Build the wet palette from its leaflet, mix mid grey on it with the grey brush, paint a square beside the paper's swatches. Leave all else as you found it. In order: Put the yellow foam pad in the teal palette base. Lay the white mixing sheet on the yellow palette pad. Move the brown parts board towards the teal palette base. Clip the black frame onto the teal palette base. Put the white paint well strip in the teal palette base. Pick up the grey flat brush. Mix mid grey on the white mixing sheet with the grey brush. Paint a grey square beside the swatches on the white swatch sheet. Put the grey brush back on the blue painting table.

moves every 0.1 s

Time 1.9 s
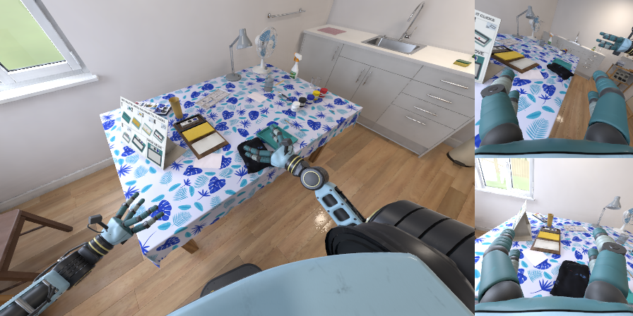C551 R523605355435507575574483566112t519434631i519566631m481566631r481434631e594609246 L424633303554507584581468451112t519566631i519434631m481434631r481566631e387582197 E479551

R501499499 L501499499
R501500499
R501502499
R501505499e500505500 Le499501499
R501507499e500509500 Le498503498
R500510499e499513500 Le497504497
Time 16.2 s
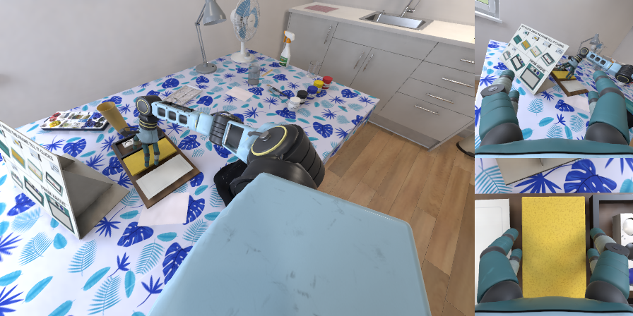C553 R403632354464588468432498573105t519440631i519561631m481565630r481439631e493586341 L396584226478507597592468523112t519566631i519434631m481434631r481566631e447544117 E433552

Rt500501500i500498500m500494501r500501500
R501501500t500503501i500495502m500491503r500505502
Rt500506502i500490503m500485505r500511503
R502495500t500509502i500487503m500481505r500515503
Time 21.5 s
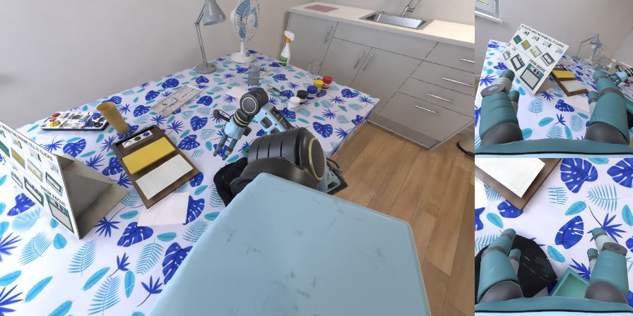C553 R485617358453588505511500599112t519436631i519565631m481565631r481435631e563602311 L396584226478507597592468523112t519566631i519434631m481434631r481566631e446544117 E433552

R431494504500476501500
R430496504500476501500
R430498504500477501500
R430499505500477501500
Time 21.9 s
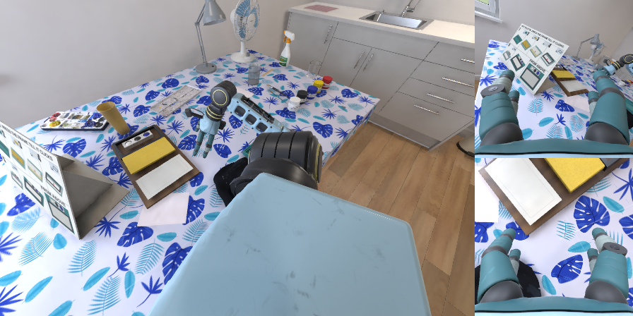C553 R462616358453588492485501599112t519436631i519565631m481565631r481435631e551596331 L396584226478507597592468523112t519566631i519434631m481434631r481566631e446544117 E433552

R431500505500477501500
R432501506501477502500
R432501506501478502500
R432502506501478502500
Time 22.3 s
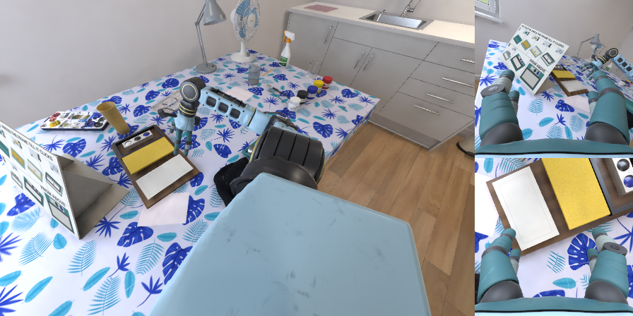C553 R440617359457588479459502591112t519436631i519565631m481565631r481435631e532589344 L396584226478507597592468523112t519566631i519434631m481434631r481566631e447544117 E433552

R430503505501478502500
R430505503501477502500
R433507500501478502500
R446511496501484501500
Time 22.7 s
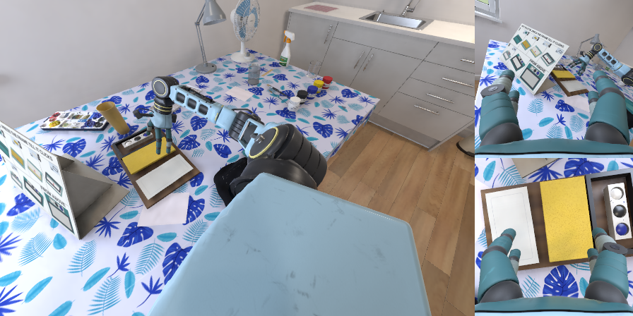C553 R418619360463587469438502578112t519436631i519565631m481565631r481435631e506587345 L396584226478507597592468523112t519566631i519434631m481434631r481566631e447544117 E433552

R462514493501491501500
R478511494
R490506496
hold
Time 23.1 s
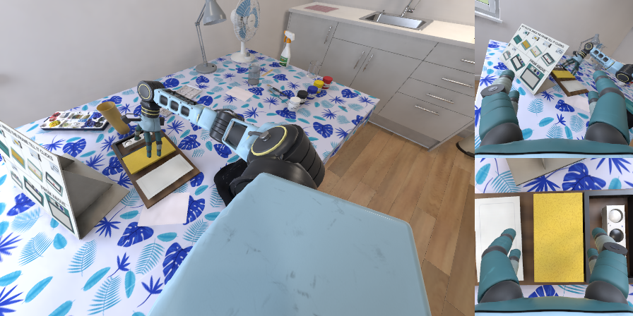C553 R409623359466588466432502573112t519436631i519565631m481565631r481435631e495584342 L396584226478507597592468523112t519566631i519434631m481434631r481566631e447544117 E433552

R499501499501500501500
hold
hold
hold
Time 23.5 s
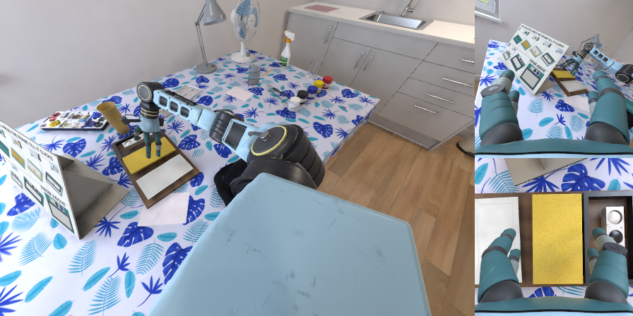C553 R408623358465588467432501573112t519436631i519565631m481565631r481435631e494585341 L396584226478507597592468523112t519566631i519434631m481434631r481566631e447544117 E433552

hold
hold
R502498500
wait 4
R494505496
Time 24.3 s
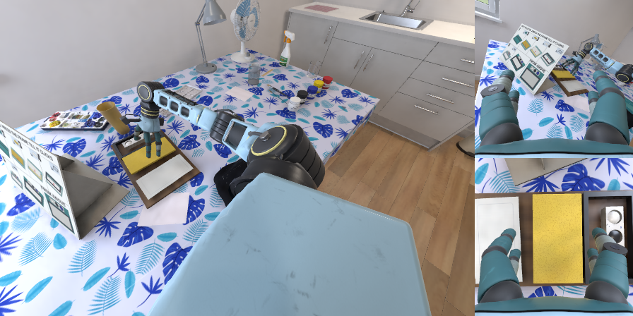C553 R408623359465588467432500573112t519436631i519565631m481565631r481435631e495585341 L396584226478507597592468523112t519566631i519434631m481434631r481566631e447544117 E433552

R488512493
R485517492
R487519492
R491517494
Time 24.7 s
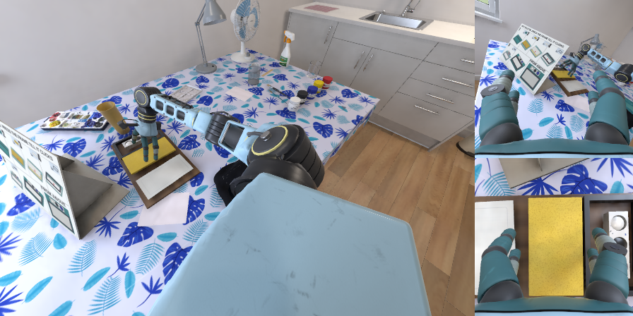C553 R404627356465587466432501573112t519436631i519565631m481565631r481435631e491585339 L396584226478507597592468523112t519566631i519434631m481434631r481566631e447544117 E433552

R496513495
R499508497
R502504496
R504502496
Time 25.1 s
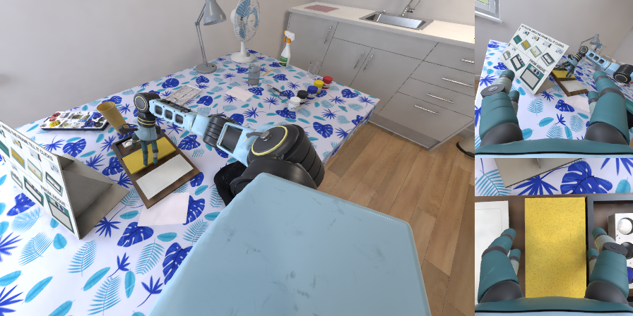C553 R403631355465588467432500573112t519436631i519565631m481565631r481435631e490586338 L396584226478507597592468523112t519566631i519434631m481434631r481566631e447544117 E433552

R505501496
R505501496
R505501495
R505502495
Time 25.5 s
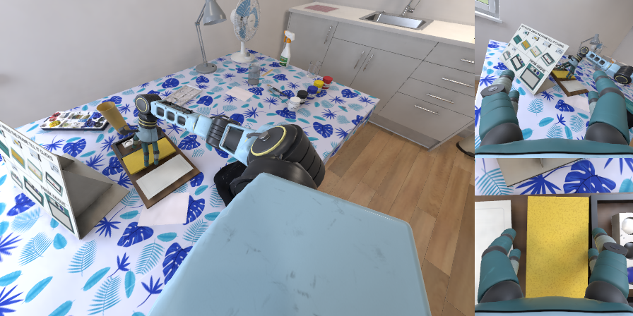C553 R404631354465588467432500573112t519436631i519565631m481566631r481435631e492588338 L396584226478507597592468523112t519566631i519434631m481434631r481566631e447544117 E433552

R505502495m500498500
R504501496
R503501497m500496501
hold
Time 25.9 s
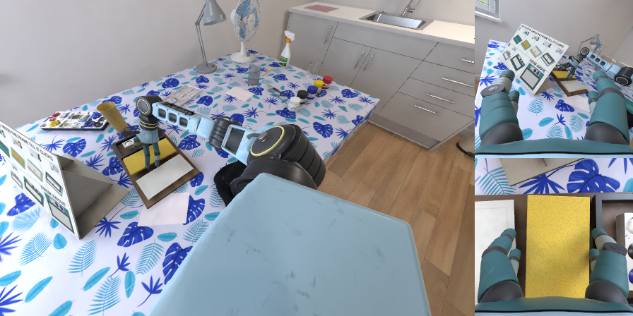C553 R405632353465588467432500573112t519436631i519565631m481567630r481435631e494589338 L396584226478507597592468523112t519566631i519434631m481434631r481566631e447544117 E433552

hold
Rm500495502
Rm500495502
hold
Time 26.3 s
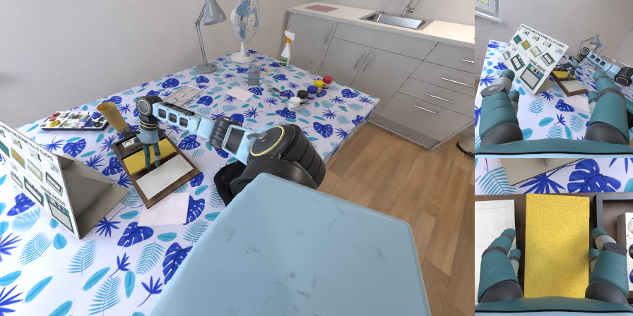C553 R405632353465588467432500573112t519436631i519565631m481566630r481435631e494589338 L396584226478507597592468523112t519566631i519434631m481434631r481566631e447544117 E433552

Rm500495502
Rm500495502
hold
Rm500495502
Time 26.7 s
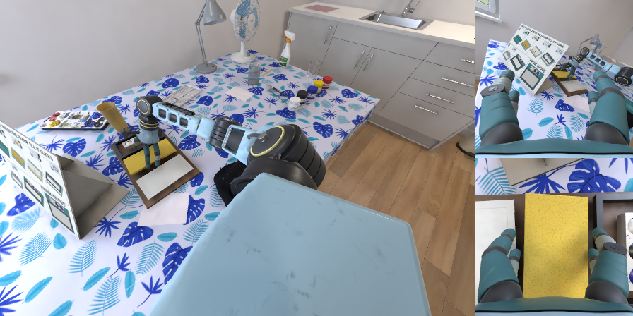C553 R405632353465588467432500573112t519436631i519565631m481565631r481435631e494589338 L396584226478507597592468523112t519566631i519434631m481434631r481566631e447544117 E433552

R501498500
R500498501
Rm500495502
R500500501
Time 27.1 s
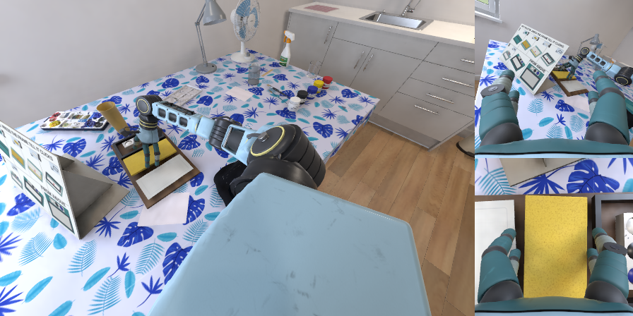C553 R405632353465588467432500573112t519436631i519565631m481564631r481435631e493588338 L396584226478507597592468523112t519566631i519434631m481434631r481566631e447544117 E433552

R500502500
R500503500m500497501
R501504500
Rm500498501
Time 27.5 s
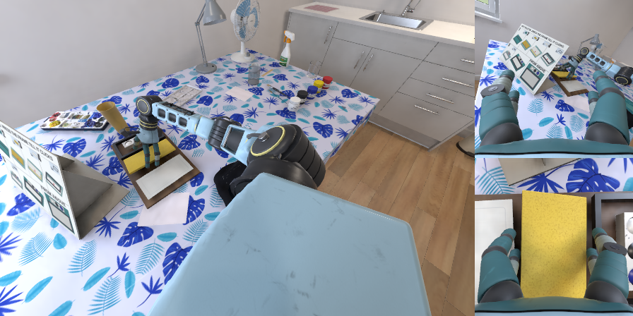C553 R405632353465588467432500573112t519436631i519565631m481563632r481435631e493588338 L396584226478507597592468523112t519566631i519434631m481434631r481566631e447544117 E433552

Rm500498500
Rm500498500
R501500499m500498500
hold
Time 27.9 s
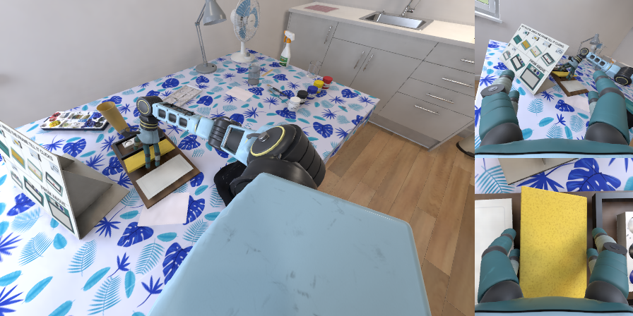C553 R405633353465588467432500573112t519436631i519565631m481563631r481435631e493589338 L396584226478507597592468523112t519566631i519434631m481434631r481566631e447544117 E433552

Rm500499501
hold
R501498499
R501497499
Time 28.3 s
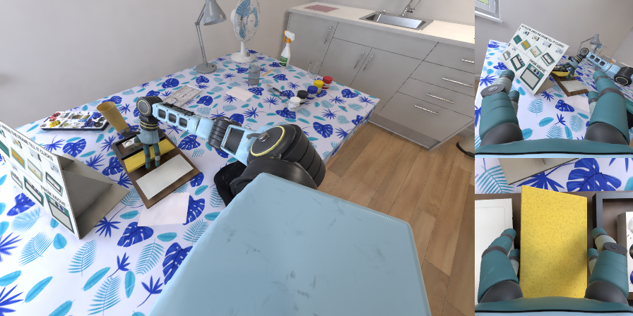C553 R405633353465588467432500573112t519436631i519565631m481564631r481435631e493589338 L396584226478507597592468523112t519566631i519434631m481434631r481566631e447544117 E433552

R501495499
R501494499m500498500
R501493500
R501494500m500499500
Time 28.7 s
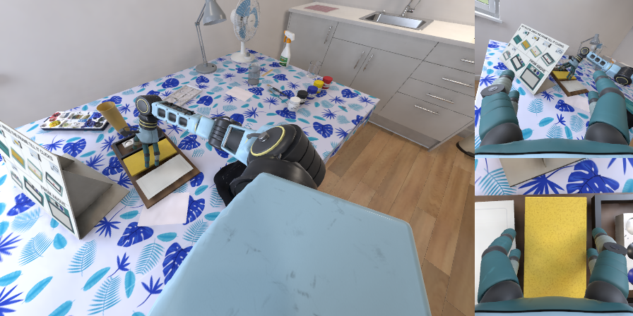C553 R405631353465588467432500573112t519436631i519565631m481563631r481435631e493588338 L396584226478507597592468523112t519566631i519434631m481434631r481566631e447544117 E433552

R501494500
R501494500m500502500
hold
hold
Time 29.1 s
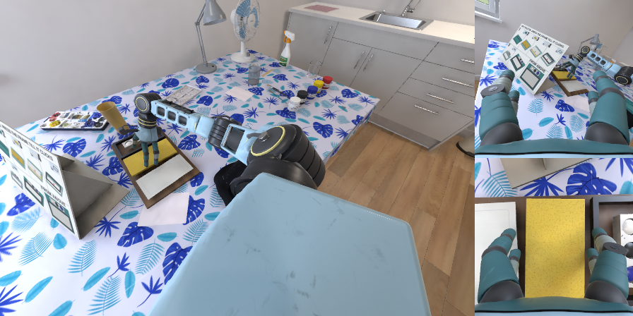C553 R405630353465588467432500573112t519436631i519565631m481564631r481435631e493588339 L396584226478507597592468523112t519566631i519434631m481434631r481566631e447544117 E433552

hold
hold
R500500501
R500501501
R500503501
